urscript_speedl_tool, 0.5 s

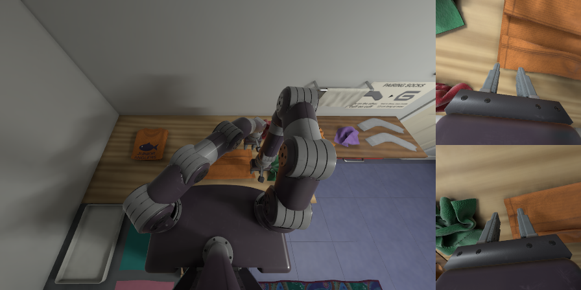R 222 791 281, 1 100 0, -100 1 1, 39. L 200 791 436, -1 100 -1, -100 -1 -1, 37. Base. Head 0 60. Camera 1652, 1 87 50, 100 -1 0

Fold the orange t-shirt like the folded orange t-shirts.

speedl(in_tool([0.008, 0.000, 0.014, 0.00, 0.00, 0.00]), a=5) # right
rq_move(150) # right
speedl(in_tool([0.002, -0.029, 0.016, 0.00, 0.00, 0.00]), a=5) # left
rq_move(155) # left
set_base([0.000, 0.000, 0.000])
set_head([0.00, 0.00])
